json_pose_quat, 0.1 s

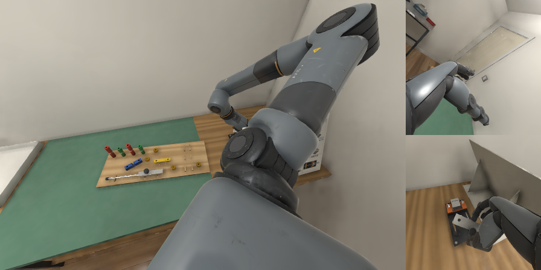R 226 -589 992, 18 -44 -88, -98 -11 -15, 7, tips 17 29 108, 25 59 108, 6 45 63, -14 42 57. L 486 277 1347, 74 -67 -2, -66 -74 11, 96, tips 17 13 122, 29 -106 123, 6 -107 125, -18 -107 121. Base. Head -57 48. Camera 94 -66 1477, 37 -56 -74, -83 -55 0
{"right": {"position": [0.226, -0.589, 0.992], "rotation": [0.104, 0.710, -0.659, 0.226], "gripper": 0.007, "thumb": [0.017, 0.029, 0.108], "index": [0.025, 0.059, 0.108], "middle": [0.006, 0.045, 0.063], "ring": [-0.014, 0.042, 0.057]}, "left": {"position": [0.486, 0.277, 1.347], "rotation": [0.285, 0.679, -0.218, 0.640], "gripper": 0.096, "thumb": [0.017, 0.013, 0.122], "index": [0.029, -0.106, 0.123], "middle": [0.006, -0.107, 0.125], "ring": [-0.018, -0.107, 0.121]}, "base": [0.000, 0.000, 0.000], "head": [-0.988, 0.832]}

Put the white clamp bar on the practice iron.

{"right": {"position": [0.201, -0.619, 1.003], "rotation": [0.123, 0.754, -0.615, 0.194], "gripper": 0.000, "thumb": [0.019, 0.036, 0.105], "index": [0.024, 0.054, 0.106], "ring": [-0.013, 0.042, 0.057]}, "head": [-0.986, 0.831]}
